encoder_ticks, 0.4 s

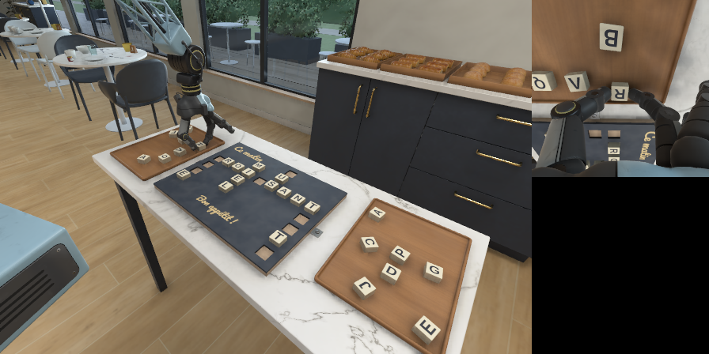R joints -24 51 -20 96 26 38 12, 759 113 33, 1 -1 -100, 93 -37 1, 28, tips 0 -28 176, 30 125 157, 0 23 179, -30 124 157. Torso joints 547. Camera 58 -404 485, 76 29 -58, 36 -93 1
1777,2629,1815,3136,2342,2477,2181,28,0,-28,176,30,125,157,0,23,179,-30,124,157,547

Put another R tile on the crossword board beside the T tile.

1775,2620,1812,3140,2338,2483,2183,12,0,-24,175,30,118,163,0,17,177,-30,118,162,547
